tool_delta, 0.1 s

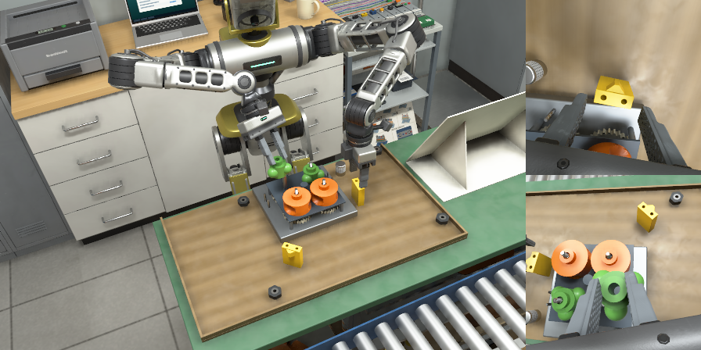R -44 860 1036, 34 81 -48, -81 0 -58, 27. L 170 961 1057, 1 100 0, 25 0 -97, 59. Base. Camera 1065, -6 66 75, 100 9 0

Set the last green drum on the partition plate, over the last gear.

R490476491501500500489 L501501502499499498500
